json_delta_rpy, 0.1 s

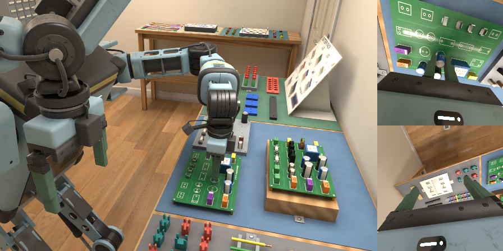R 380 -282 1118, 0 0 -100, 0 100 0, 110. L 511 108 901, -1 0 -100, -11 99 0, 21. Base. Camera 664 -590 1423, -29 83 -47, 94 33 2

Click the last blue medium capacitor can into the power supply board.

{"left": {"position": {"x": 0.2, "y": -0.3, "z": -2.4}, "grip": 0.13}}
